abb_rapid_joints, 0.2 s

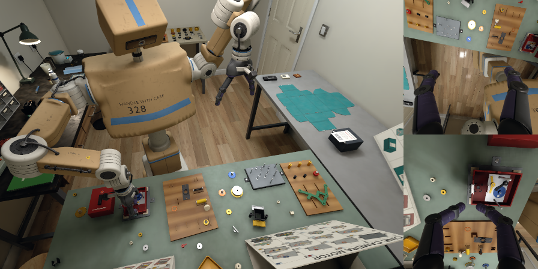R joints 93 24 -112 105 -69 -2 2, 352 -201 104, -1 1 -100, -98 21 2, 20, tips 0 -19 146, 0 18 147. L joints 165 28 -129 106 -84 60 -122, 298 274 480, 0 1 -100, 0 -100 -1, 126, tips 0 75 146, 0 -74 147. Torso joints 588. Base. Camera 791 -85 888, -64 29 -71, 41 91 -1
T_ROB_R: MoveAbsJ [93.3,23.8,-112.1,105.0,-69.2,-2.1,2.2], vmax, fine, tool0;
T_ROB_R: g_MoveTo 19.8;
T_ROB_R: Set_thumb [0.0,-18.6,145.7];
T_ROB_R: Set_index [0.0,17.8,146.6];
T_ROB_L: MoveAbsJ [165.1,28.1,-128.7,106.0,-84.0,60.4,-122.5], vmax, fine, tool0;
T_ROB_L: g_MoveTo 126.1;
T_ROB_L: Set_thumb [0.0,74.6,146.0];
T_ROB_L: Set_index [0.0,-74.1,146.5];
Set_torso [587.9];
Set_base [0.0,0.0,0.0];

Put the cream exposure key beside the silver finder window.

T_ROB_R: MoveAbsJ [93.3,23.0,-112.0,104.7,-69.5,-1.9,2.7], vmax, fine, tool0;
T_ROB_R: g_MoveTo 19.9;
T_ROB_R: Set_thumb [0.0,-17.9,145.6];
T_ROB_R: Set_index [0.0,17.1,146.6];
T_ROB_L: MoveAbsJ [165.3,28.9,-129.2,106.1,-84.2,60.2,-123.1], vmax, fine, tool0;
Set_base [2.5,37.2,3.4];
